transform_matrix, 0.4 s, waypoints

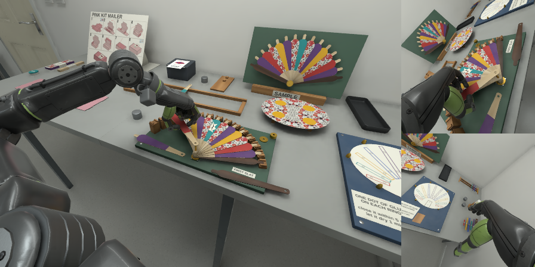R 440 -385 1163, 0 0 -100, 100 0 0, 96, tips 15 -12 123, 21 106 124, 4 106 125, -13 107 122, -28 104 102. L 406 335 921, 5 -3 -100, -87 49 -5, 10, tips 18 -29 107, 18 -63 109, 7 -44 70, -9 -41 61, -21 -40 56. Base. Head 35 40. Camera 90 49 1251, 63 44 -64, 58 -82 0
right matrix: 0.000 1.000 -0.002 0.440 1.000 0.000 0.001 -0.385 0.001 -0.002 -1.000 1.163; gripper: 0.096; thumb: 0.015 -0.012 0.123; index: 0.021 0.106 0.124; middle: 0.004 0.106 0.125; ring: -0.013 0.107 0.122; little: -0.028 0.104 0.102
left matrix: -0.492 -0.869 0.045 0.406 -0.871 0.491 -0.027 0.335 0.001 -0.053 -0.999 0.921; gripper: 0.010; thumb: 0.018 -0.029 0.107; index: 0.018 -0.063 0.109; middle: 0.007 -0.044 0.070; ring: -0.009 -0.041 0.061; little: -0.021 -0.040 0.056
base: 0.000 0.000 0.000
head: 0.616 0.693

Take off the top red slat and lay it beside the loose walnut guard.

left matrix: -0.491 -0.870 0.045 0.406 -0.871 0.491 -0.028 0.335 0.002 -0.053 -0.999 0.937; gripper: 0.007; thumb: 0.017 -0.030 0.106; index: 0.019 -0.059 0.107; middle: 0.007 -0.043 0.069; ring: -0.010 -0.041 0.061
